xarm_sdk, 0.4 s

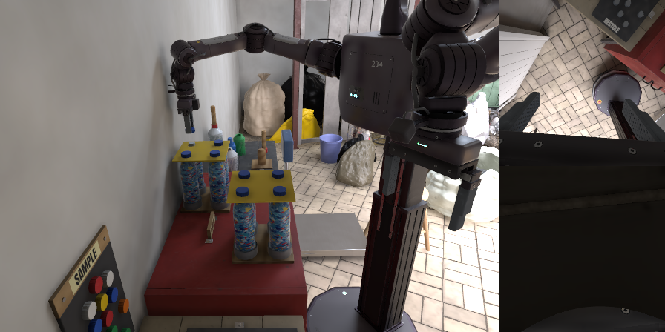R 538 -482 1192, 0 1 -100, -51 -86 0, 36. L 455 427 1309, 0 0 -100, 0 -100 0, 110. Base. Camera 903 698 1602, -42 -80 -43, -88 48 -4
right.set_servo_cartesian([538.1, -481.7, 1192.4, -179.8, 0.3, -30.6])
right.set_gripper_position(278)
left.set_servo_cartesian([455.4, 426.8, 1308.9, 180.0, 0.1, 0.0])
left.set_gripper_position(850)
base.move(0.0, 0.0, 0.0)

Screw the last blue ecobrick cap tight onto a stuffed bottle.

right.set_servo_cartesian([537.8, -483.2, 1158.6, -179.8, 0.2, -30.6])
right.set_gripper_position(169)
left.set_servo_cartesian([455.4, 426.9, 1308.9, 179.9, 0.1, 0.0])
